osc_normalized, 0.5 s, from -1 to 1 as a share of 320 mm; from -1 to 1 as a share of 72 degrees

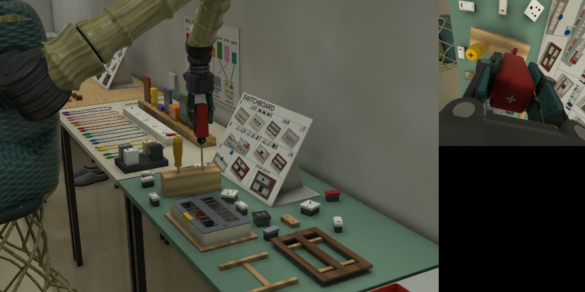R 701 10 250, 0 1 -100, 93 -37 -1, 42. Base. Camera -431 -1472 789, 60 73 -32, 77 -64 -2

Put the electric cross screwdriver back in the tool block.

[-0.001, -0.001, -0.035, 0.000, 0.000, 0.000, 0.45, 0.000, 0.000, 0.000]
